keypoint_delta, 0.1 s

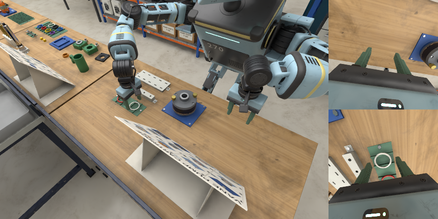R -197 657 589, 0 100 0, -63 0 -78, 68. L 241 560 410, 0 100 -1, -76 1 64, 64. Base. Camera 1522, -5 77 63, 100 7 0

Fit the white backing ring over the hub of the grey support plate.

R499505502500500500500500500 L500500500 B500500500
